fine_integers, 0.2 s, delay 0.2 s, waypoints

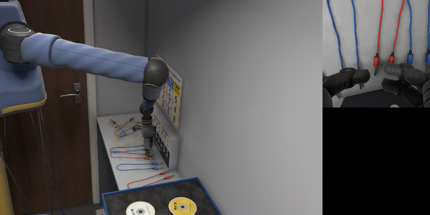R 676 -266 70, 5 -4 -100, 49 87 -1, 20, tips 0 -22 159, 15 21 160, -15 21 160. Base. Camera -65 -1661 1144, 45 77 -45, 88 -48 6
67637,-26637,7008,7829,29777,-342,2024,0,-2212,15855,1517,2067,15998,-1517,2055,16045,0,0,0

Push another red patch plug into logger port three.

67500,-26902,3873,7821,29779,-367,2022,0,-2190,15899,1517,2026,16033,-1517,2063,16037,4,2,9
